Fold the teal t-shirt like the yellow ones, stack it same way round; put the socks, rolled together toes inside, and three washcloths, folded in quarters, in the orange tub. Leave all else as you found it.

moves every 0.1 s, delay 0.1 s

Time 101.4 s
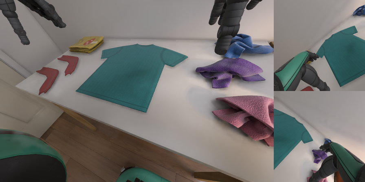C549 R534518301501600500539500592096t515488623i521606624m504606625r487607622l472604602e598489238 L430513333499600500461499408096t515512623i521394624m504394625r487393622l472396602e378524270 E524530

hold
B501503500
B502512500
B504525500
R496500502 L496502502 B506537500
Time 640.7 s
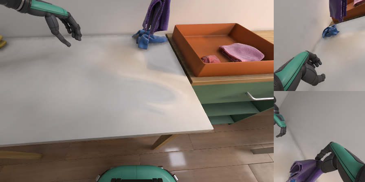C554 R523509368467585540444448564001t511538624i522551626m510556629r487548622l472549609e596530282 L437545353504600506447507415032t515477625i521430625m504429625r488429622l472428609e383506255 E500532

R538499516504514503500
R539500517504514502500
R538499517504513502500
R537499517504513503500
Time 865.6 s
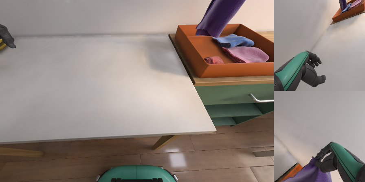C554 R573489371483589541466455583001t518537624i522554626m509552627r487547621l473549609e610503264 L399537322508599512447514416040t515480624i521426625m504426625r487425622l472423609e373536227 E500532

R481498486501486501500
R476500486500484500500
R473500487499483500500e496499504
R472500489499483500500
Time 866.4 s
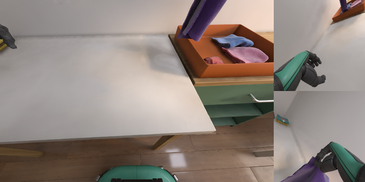C554 R552488360466589531434454559000t519537624i522554626m508551627r487547621l473549609e607505268 L399537322508599511447514416040t515480624i521426625m504426625r487425622l472423609e372536227 E500532

R477514501497484496500
R478519503497484495500
R479523503498484495500
R479524502498484495500
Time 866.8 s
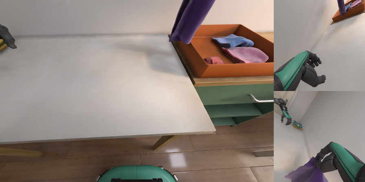C554 R543492360464591521421459545000t520537624i522554626m508551627r487547621l473549609e599505276 L399537322508599511447514416040t515480624i521426625m504426625r487425622l472423609e373536227 E500532

R478524501497484495500
R477523500498485494500
R476523499499486493500e476498512
R476523497499487492500
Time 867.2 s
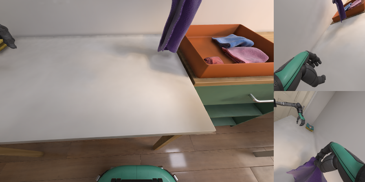C554 R533504361469595508408467523000t520537624i522554626m508550627r487547621l473549609e588506284 L399537322508599511447514416040t515480624i521426625m504426625r487425622l472423609e373536226 E500532

R476522495499487493500
R476521495499489494500
R476521494499493495500
R476520493500496496500
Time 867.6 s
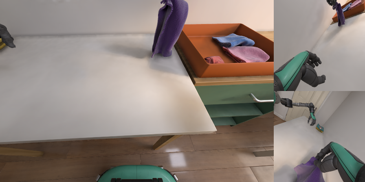C554 R522514359477597502403477506000t521537624i522554626m508550627r487547621l473549609e579506288 L399536321508599511447514416040t515480624i521426625m504426625r487425622l472423609e373536226 E500532

R476519492500497497500
R476518491500498498500
R475518490500498498500e501505500
R476517489500498498500
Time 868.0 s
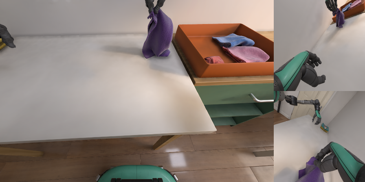C554 R513522356482598500402482501000t521537624i522554626m508550626r487547621l473549609e578510289 L399536321508599511447514416040t515480624i521426625m504426625r487425622l472423609e372536226 E500532

R477515489500498499500
R478517490500498499500i497478490
R478516491500498498500
R478515491
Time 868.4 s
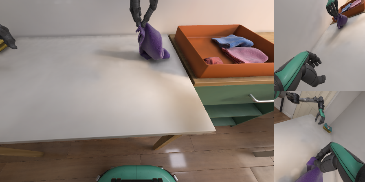C554 R502531351485599500401485498000t521537624i522553626m508549626r487547621l473549609e577513290 L399537322508599511447514416040t515480624i521426625m504426625r487425622l472423609e373536227 E500532

R478514491500500499500
R479514491500500499500
R480513491500500499500e495500502
R480512492500500499500
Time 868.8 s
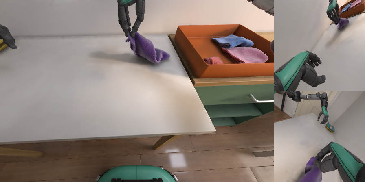C554 R493537347487599500401487497000t521537624i522553626m508549626r487547621l473549609e575515291 L399537322508599511447514416040t515480624i521426625m504426625r487425622l472423609e373536227 E500532

R481511492500500499500
R482511492
R482511493501500499500
R483510493
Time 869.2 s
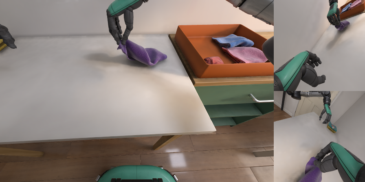C554 R484542344488599499401488497000t521537624i522553626m508549626r487547621l473549609e572516292 L399537322508599511447514416040t515480624i521426625m504426625r487425622l472423609e373536227 E500532

R484510493500500499500
R485509494
R486508494500500499500
R487507494
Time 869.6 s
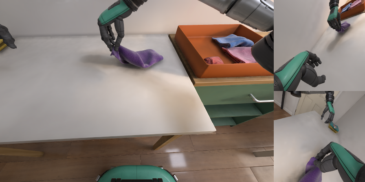C554 R477547341490599500401490497000t521537624i522553626m508549626r487547621l473549609e569517293 L399537322508599511447514416040t515480624i521426625m504426625r487425622l472423609e373536227 E500532

R488506495500500499500
R493504497
Re499496500
hold
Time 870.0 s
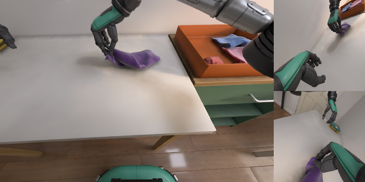C554 R472550339491600500400491497000t521537624i522553626m508549626r487547621l473549609e566518293 L399537322508599511447514416040t515480624i521426625m504426625r487425622l472423609e373536227 E500532

hold
hold
hold
R502493502500503501500
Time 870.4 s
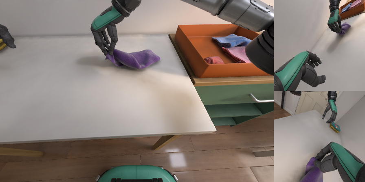C554 R472550339491600500400491497000t521537624i522553626m508549626r487547621l473549609e566516293 L399537322508599511447514416040t515480624i521426625m504426625r487425622l472423609e373536227 E500532

R505486505501506502500
R507481507501507503500
R508480508500508503500
R509479510500509503500
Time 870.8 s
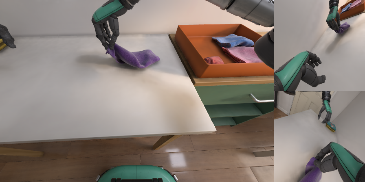C554 R475544342488599501401488506000t521537624i522553626m508549626r487547621l473549609e569515293 L399537322508599511447514416040t515480624i521426625m504426625r487425622l472423609e373536227 E500532

R510479510501510503500
R511478511501511503500
R511477511501512504500
R511478512501512504500e511488494
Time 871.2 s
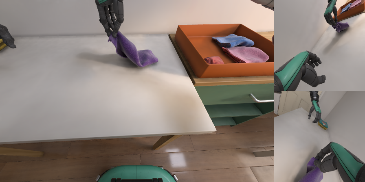C554 R479535346484599504404483521000t520537624i522553626m508550627r487547621l473549609e573511291 L399537322508599511447514416040t515480624i521426625m504426625r487425622l472423609e373536227 E500532

R512479512501512504500
R513479513502514504500
R513480513503515504500
R513480513504515504500
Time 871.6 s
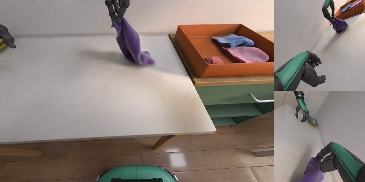C554 R484526352479597510411477539000t520537624i522553626m508550627r487547621l473549609e577507288 L399537322508599511447514416040t515480624i521426625m504426625r487425622l472423609e373536226 E500532

R513481514504515504500
R514480514504515504500
R514481514504515504500e509487491
R515482514504516504500e508486491
